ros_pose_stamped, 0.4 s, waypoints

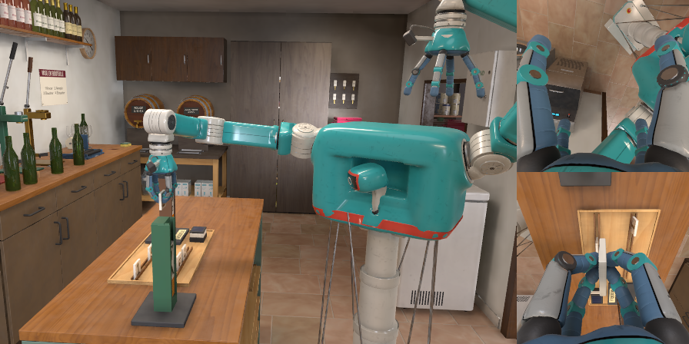R 494 -470 260, -1 0 -100, -23 -97 0, 8, tips 0 -11 122, 10 0 122, 0 11 122, -11 0 122. L 298 192 570, 0 0 -100, 0 -100 0, 126, tips 0 73 123, 73 0 123, 0 -73 123, -73 0 123. Base. Camera 1268 394 574, -80 -56 -20, -57 82 2
right_pose: {position: {x: 0.4944, y: -0.4700, z: 0.2600}, orientation: {x: 0.993, y: -0.117, z: -0.004, w: 0.002}}
right_gripper: {position: 0.0080}
right_thumb: {thumb_x: 0.0000, thumb_y: -0.0109, thumb_z: 0.1221}
right_index: {index_x: 0.0104, index_y: 0.0000, index_z: 0.1222}
right_middle: {middle_x: 0.0000, middle_y: 0.0106, middle_z: 0.1223}
right_ring: {ring_x: -0.0106, ring_y: 0.0000, ring_z: 0.1224}
left_pose: {position: {x: 0.2983, y: 0.1924, z: 0.5703}, orientation: {x: -1.000, y: 0.000, z: 0.001, w: 0.000}}
left_gripper: {position: 0.1261}
left_thumb: {thumb_x: 0.0000, thumb_y: 0.0727, thumb_z: 0.1231}
left_index: {index_x: 0.0728, index_y: 0.0000, index_z: 0.1231}
left_middle: {middle_x: 0.0000, middle_y: -0.0728, middle_z: 0.1231}
left_ring: {ring_x: -0.0728, ring_y: 0.0000, ring_z: 0.1231}
base: {forward: 0.0000, left: 0.0000, turn_left: 0.000}

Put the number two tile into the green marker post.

right_pose: {position: {x: 0.5624, y: -0.3790, z: 0.2997}, orientation: {x: 0.993, y: -0.122, z: 0.002, w: 0.002}}
right_gripper: {position: 0.0000}
right_thumb: {thumb_x: 0.0000, thumb_y: 0.0004, thumb_z: 0.1155}
right_index: {index_x: -0.0077, index_y: 0.0000, index_z: 0.1110}
right_middle: {middle_x: 0.0000, middle_y: -0.0074, middle_z: 0.1111}
right_ring: {ring_x: 0.0075, ring_y: 0.0000, ring_z: 0.1112}
left_pose: {position: {x: 0.2982, y: 0.1926, z: 0.5703}, orientation: {x: -1.000, y: 0.000, z: 0.001, w: 0.000}}
base: {forward: 0.0001, left: 0.0000, turn_left: 0.000}
